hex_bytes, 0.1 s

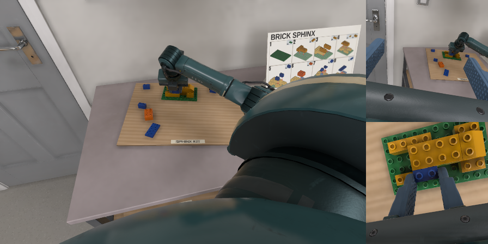R -32 437 606, 3 89 45, 100 0 -7, 30. L -369 58 -44, 10 7 99, 99 5 -10, 110. Base. Head -44 47. Camera 493, 0 73 69, 100 0 0

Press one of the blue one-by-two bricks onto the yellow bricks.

8008008008008008009AD800800800800800800000800800800800800
